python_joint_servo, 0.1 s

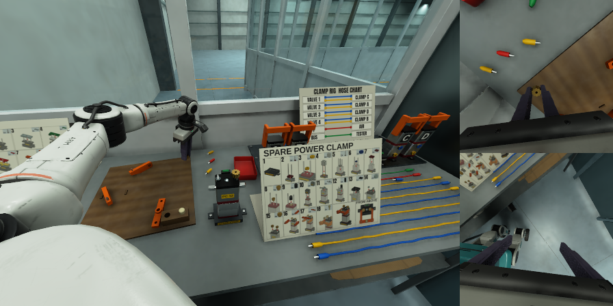R joints 144 76 -101 128 -52 113 -120, 260 -310 327, 0 0 -100, 0 -100 0, 128. L joints 88 56 -99 50 84 -83 -78, 521 589 71, -5 20 -98, -96 -28 -1, 23. Torso joints 376. Base. Head 36 36. Camera 141 52 541, 65 48 -59, 59 -81 0
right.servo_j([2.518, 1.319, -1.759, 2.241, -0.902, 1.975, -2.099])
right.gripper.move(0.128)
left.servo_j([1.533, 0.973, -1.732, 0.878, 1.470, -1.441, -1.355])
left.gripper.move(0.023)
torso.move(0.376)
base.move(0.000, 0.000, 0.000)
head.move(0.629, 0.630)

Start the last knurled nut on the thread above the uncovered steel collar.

left.servo_j([1.601, 1.011, -1.705, 1.061, 1.473, -1.608, -0.919])
left.gripper.move(0.001)
head.move(0.629, 0.631)
